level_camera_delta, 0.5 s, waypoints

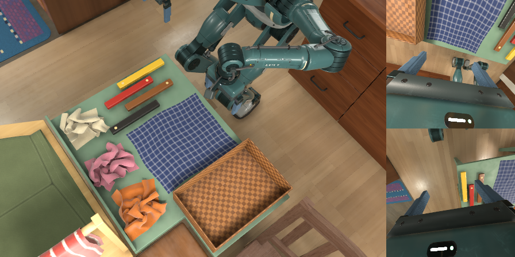R -85 985 905, 0 100 0, 65 0 -76, 110. L 131 1007 574, 0 100 0, -65 0 76, 110. Base. Camera 1212, 4 91 42, 100 -4 0

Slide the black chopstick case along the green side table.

R500500500 L500500500 B539567493
